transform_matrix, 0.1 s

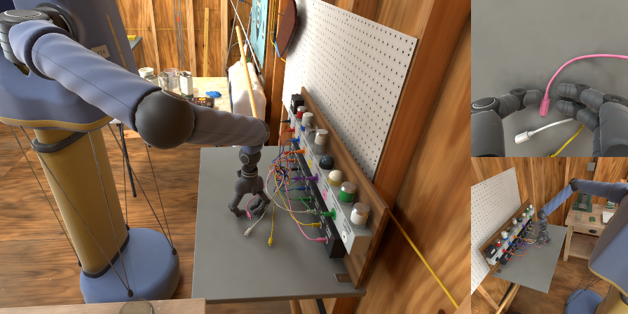R 706 -98 3, 3 -3 -100, 78 62 0, 21, tips 0 -23 159, 15 21 160, -15 21 160. Base. Camera 874 -969 837, -21 81 -54, 97 26 1
matrix: -0.621 0.784 0.026 0.706 0.783 0.621 -0.027 -0.098 -0.037 0.003 -0.999 0.003; gripper: 0.021; thumb: 0.000 -0.023 0.159; index: 0.015 0.021 0.160; middle: -0.015 0.021 0.160
base: 0.000 0.000 0.000

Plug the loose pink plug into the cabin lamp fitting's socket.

matrix: -0.621 0.783 0.026 0.706 0.783 0.621 -0.027 -0.099 -0.037 0.004 -0.999 0.001; gripper: 0.022; middle: -0.015 0.021 0.161
